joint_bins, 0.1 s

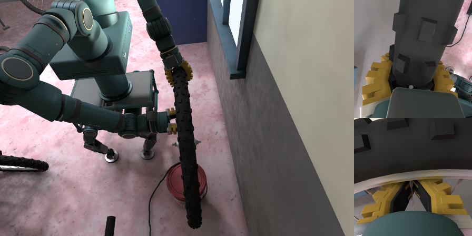R joints 101 59 43 117 -82 -53 -1, 429 -501 799, 100 3 1, 3 -97 -23, 0. L joints -60 65 -10 97 -28 5 -4, 420 -327 813, 30 -41 -86, -95 -14 -27, 36. Torso joints 21. Camera 432 -958 1388, -5 62 -78, 99 -4 -9

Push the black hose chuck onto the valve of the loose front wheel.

124 130 129 128 134 129 122 0 130 128 125 128 126 125 126 78 128
